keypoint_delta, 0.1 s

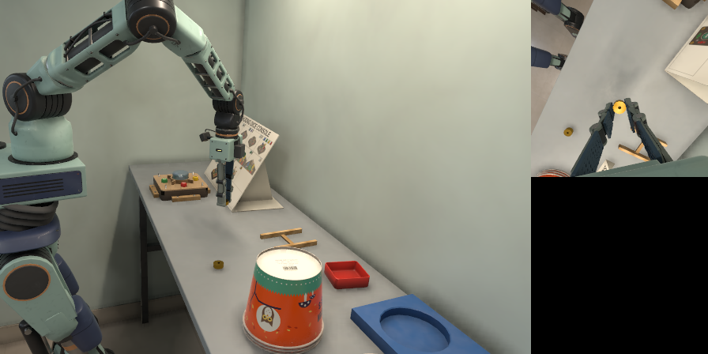R -89 432 1119, 1 100 0, 33 -1 94, 25. Base. Camera 543, 2 31 95, 100 -7 0

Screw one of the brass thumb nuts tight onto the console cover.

R483495548509500503486500496 B500500500
